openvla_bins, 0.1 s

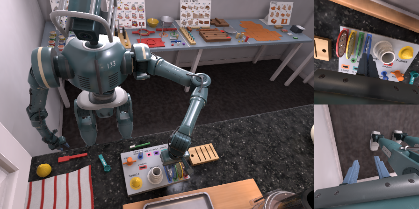R -709 331 1391, 12 54 83, 87 -46 17, 40. L 61 275 814, -11 66 74, -95 14 -27, 3. Base. Camera 1814, 12 -66 -74

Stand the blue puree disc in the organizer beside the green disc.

128 128 128 128 128 128 94 128 129 130 128 128 128 0 128 128 128
